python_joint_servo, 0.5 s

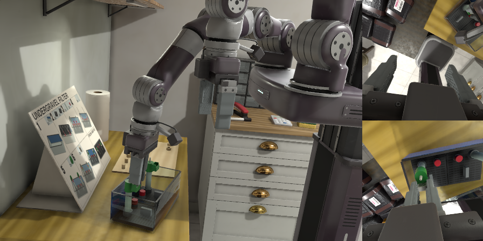R joints -45 79 3 51 -5 44 67, 458 188 126, 8 -1 -100, -32 -95 -1, 17. L joints 25 -4 35 118 0 31 -10, 301 302 333, -1 -1 -100, 25 -97 0, 94. Torso joints 784. Base. Camera 398 1010 519, -4 -96 -28, -100 2 9
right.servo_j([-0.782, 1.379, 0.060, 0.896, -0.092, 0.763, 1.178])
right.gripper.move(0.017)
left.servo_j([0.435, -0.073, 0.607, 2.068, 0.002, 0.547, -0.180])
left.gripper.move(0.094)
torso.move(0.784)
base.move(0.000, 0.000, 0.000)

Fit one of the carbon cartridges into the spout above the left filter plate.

right.servo_j([-0.766, 1.391, 0.046, 0.877, -0.046, 0.801, 1.128])
right.gripper.move(0.035)
left.servo_j([0.435, -0.076, 0.606, 2.070, 0.002, 0.549, -0.180])
